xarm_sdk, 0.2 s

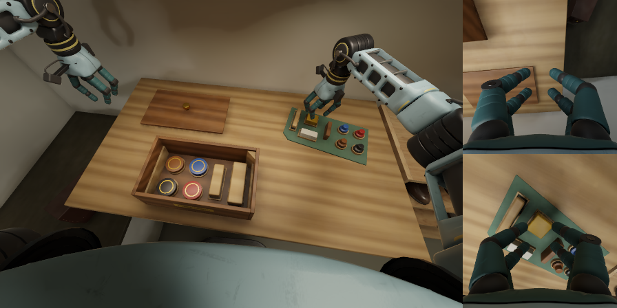R 606 -267 864, 0 0 -100, 33 -94 1, 35, tips 19 -25 131, 19 26 131, -19 25 131, -19 -25 131. L 512 419 976, 0 0 -100, 17 99 0, 28, tips 19 22 131, 19 -22 131, -19 -21 131, -19 22 131. Base. Camera 121 6 1353, 50 4 -87, 8 -100 0
right.set_servo_cartesian([606.0, -266.5, 864.3, 179.7, 0.0, 19.4])
right.set_gripper_position(265)
right.move_thumb(18.7, -25.5, 130.5)
right.move_index(18.6, 25.5, 130.8)
right.move_middle(-18.6, 25.5, 130.6)
right.move_ring(-18.6, -25.4, 130.8)
left.set_servo_cartesian([511.8, 418.7, 975.6, -180.0, 0.2, 170.2])
left.set_gripper_position(210)
left.move_thumb(18.5, 21.9, 130.7)
left.move_index(18.6, -21.9, 130.8)
left.move_middle(-18.6, -21.2, 130.5)
left.move_ring(-18.6, 21.6, 130.8)
base.move(0.0, 0.0, 0.0)

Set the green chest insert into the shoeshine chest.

right.set_servo_cartesian([599.9, -272.6, 870.7, 179.7, 0.1, -5.1])
right.set_gripper_position(268)
right.move_index(18.6, 26.0, 130.8)
right.move_middle(-18.6, 25.6, 130.5)
right.move_ring(-18.6, -26.1, 130.7)
left.set_servo_cartesian([511.9, 418.5, 975.7, -180.1, 0.1, 170.2])
left.move_thumb(18.5, 22.3, 130.7)
left.move_index(18.6, -22.0, 130.3)
left.move_middle(-18.6, -21.5, 130.6)
left.move_ring(-18.6, 21.9, 130.9)
base.move(0.0, -0.2, 0.0)
